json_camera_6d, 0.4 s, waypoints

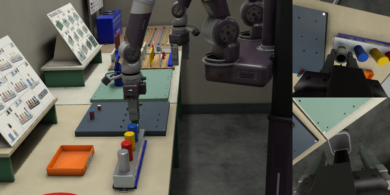R 154 -170 1844, 6 94 35, 50 -33 80, 94. L -41 58 1426, 6 93 36, -10 37 -92, 34. Base. Camera 648, -6 -94 -35
{"right": {"position": [0.154, -0.170, 1.844], "rotation": [-0.861, -0.129, 0.491, 0.504, -0.330, 0.798], "gripper": 0.094}, "left": {"position": [-0.041, 0.058, 1.426], "rotation": [0.993, -0.017, -0.115, -0.101, 0.367, -0.925], "gripper": 0.034}, "base": [0.000, 0.000, 0.000]}

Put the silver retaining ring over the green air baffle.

{"right": {"position": [0.154, -0.170, 1.844], "rotation": [-0.861, -0.128, 0.492, 0.504, -0.330, 0.798], "gripper": 0.094}, "left": {"position": [-0.041, 0.061, 1.427], "rotation": [0.993, -0.015, -0.115, -0.100, 0.392, -0.914], "gripper": 0.000}, "base": [0.000, 0.000, 0.000]}
